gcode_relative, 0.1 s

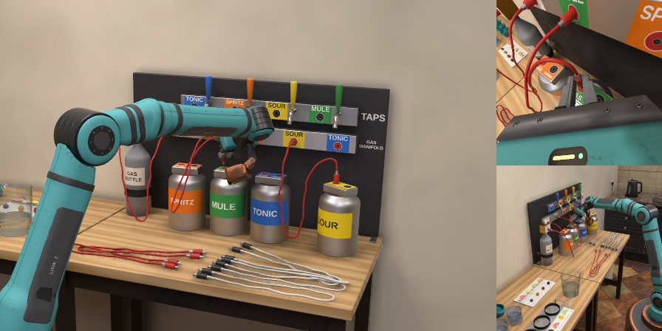R 781 -438 1028, 69 44 -58, 54 -84 0, 14. Camera -1212 -557 1493, 97 2 -24, 3 -100 3

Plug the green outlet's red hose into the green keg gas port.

G91 G1 X0.0 Y0.0 Z0.0 A0.0 B0.0 C0.0 S0.4
